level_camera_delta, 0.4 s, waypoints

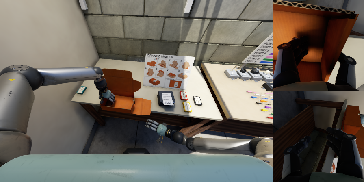R 104 760 247, -77 40 50, -44 -90 4, 44, tips 0 -32 145, 23 30 147, 0 30 147, -23 30 146. L -248 674 423, -2 100 0, -99 -2 12, 61, tips 0 40 145, 23 -38 146, 0 -38 146, -23 -38 146. Base. Head 0 52. Camera 1495, 0 78 62, 100 0 0

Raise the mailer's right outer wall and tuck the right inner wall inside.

R502501543500500500501t500500500i500500500m500500499r500500500 L499513499500499504498t500501499i500493501m500501501r500495501 B500500500
